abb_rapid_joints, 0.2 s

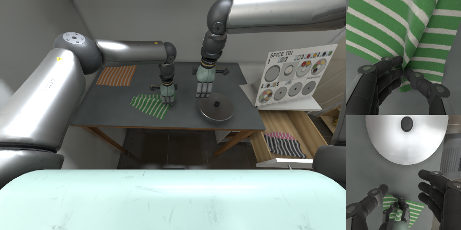R joints 118 26 -116 100 -72 21 -19, 541 -141 941, 1 0 -100, -100 0 -1, 52, tips 0 -36 145, 23 34 147, 0 34 146, -23 34 147. L joints 95 7 -111 73 -72 12 -21, 579 31 804, -3 0 -100, 100 4 -3, 0, tips 0 10 145, 23 -9 147, 0 -8 145, -23 -9 147. Torso joints 661. Base. Head 0 58. Camera 125 -1 1373, 53 0 -85, 0 -100 0
T_ROB_R: MoveAbsJ [118.0,26.2,-116.5,100.1,-72.4,21.3,-18.5], vmax, fine, tool0;
T_ROB_R: g_MoveTo 52.1;
T_ROB_R: Set_thumb [0.0,-35.7,144.7];
T_ROB_R: Set_index [23.0,34.3,146.8];
T_ROB_R: Set_middle [0.0,34.1,146.5];
T_ROB_R: Set_ring [-23.0,34.0,146.5];
T_ROB_L: MoveAbsJ [95.2,7.1,-111.2,72.8,-72.4,12.1,-21.5], vmax, fine, tool0;
T_ROB_L: g_MoveTo 0.5;
T_ROB_L: Set_thumb [0.0,10.3,144.8];
T_ROB_L: Set_index [23.0,-9.3,146.8];
T_ROB_L: Set_middle [0.0,-7.9,145.5];
T_ROB_L: Set_ring [-23.0,-9.3,146.8];
Set_torso [660.7];
Set_base [0.0,0.0,0.0];
Set_head [0.0,58.0];

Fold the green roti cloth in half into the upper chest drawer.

T_ROB_R: g_MoveTo 52.7;
T_ROB_R: Set_thumb [0.0,-36.0,144.6];
T_ROB_R: Set_index [23.0,34.7,146.8];
T_ROB_R: Set_middle [0.0,34.4,146.5];
T_ROB_R: Set_ring [-23.0,34.4,146.6];
T_ROB_L: MoveAbsJ [94.9,6.8,-111.4,71.8,-72.4,12.7,-22.1], vmax, fine, tool0;
T_ROB_L: g_MoveTo 0.0;
T_ROB_L: Set_thumb [0.0,6.4,143.4];
T_ROB_L: Set_index [23.0,-9.8,147.2];
T_ROB_L: Set_middle [0.0,-2.7,143.2];
T_ROB_L: Set_ring [-23.0,-8.8,146.7];
Set_base [-0.1,-0.1,0.0];
Set_head [0.1,58.0];
